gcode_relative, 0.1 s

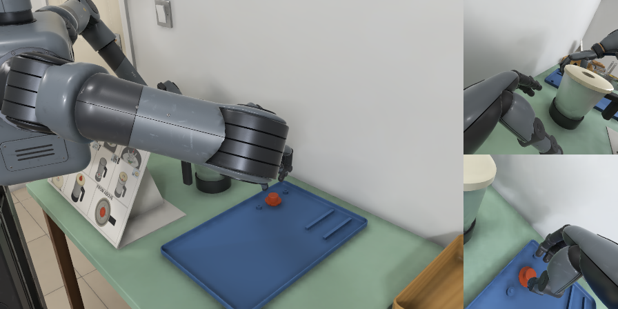R 535 -6 72, 0 0 -100, 84 54 0, 40, tips 17 18 124, 26 75 125, 6 74 124, -13 40 67. L 430 281 83, -28 -79 -55, -92 38 -8, 96, tips 17 13 122, 29 -106 123, 6 -107 125, -13 -40 66. Base. Camera 140 -845 618, 29 84 -45, 94 -35 -4

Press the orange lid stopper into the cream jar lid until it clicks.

T1 G91 G1 X0.0 Y0.0 Z0.0 A0.0 B0.0 C0.0 S39.9
